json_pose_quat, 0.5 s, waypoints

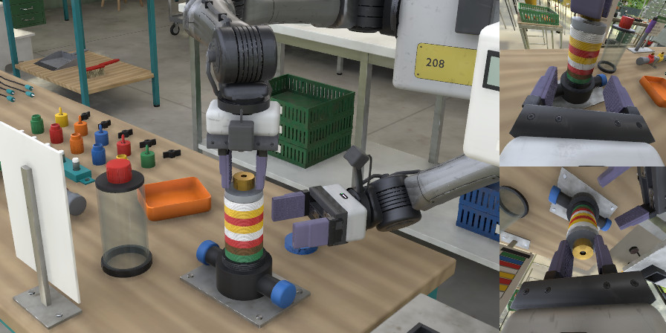R 638 -180 186, 0 0 -100, -43 90 0, 36. L 582 -132 101, 75 -66 0, -66 -75 0, 74. Base. Camera 1366 242 582, -79 -45 -41, -49 87 0
{"right": {"position": [0.638, -0.180, 0.186], "rotation": [0.000, -0.218, 0.976, -0.001], "gripper": 0.036}, "left": {"position": [0.582, -0.132, 0.101], "rotation": [0.249, 0.662, -0.252, 0.661], "gripper": 0.074}, "base": [0.000, 0.000, 0.000]}

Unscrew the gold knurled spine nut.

{"right": {"position": [0.638, -0.179, 0.186], "rotation": [0.000, 0.324, 0.946, -0.001]}}
